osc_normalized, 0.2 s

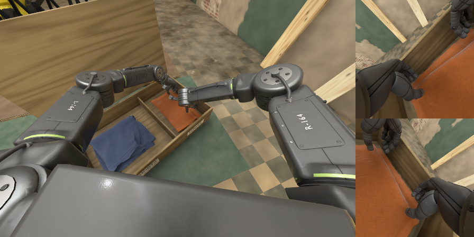R 546 2 76, -6 2 -100, 92 -38 -6, 31, tips 13 18 104, 17 61 105, 3 61 105, -10 62 103, -23 64 92. L 662 125 77, -5 4 -100, -71 70 6, 29, tips 13 -19 104, 18 -61 106, 3 -61 105, -10 -62 102, -24 -64 92. Base. Head 8 58. Camera 124 11 637, 52 7 -85, 14 -99 0

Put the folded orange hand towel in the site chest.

[0.000, -0.005, -0.034, 0.000, 0.000, 0.000, 0.22, 0.000, 0.000, 0.000, 0.000, 0.000, 0.000, 0.000, 0.000, 0.000, 0.000, 0.000, 0.000, 0.000, 0.000, 0.000, 0.002, 0.001, -0.041, 0.000, 0.000, 0.000, 0.22, 0.000, 0.000, 0.000, 0.000, 0.000, 0.000, 0.000, 0.000, 0.000, 0.000, 0.000, 0.000, 0.000, 0.000, 0.000, 0.000, 0.000, 0.000, 0.000, 0.000]
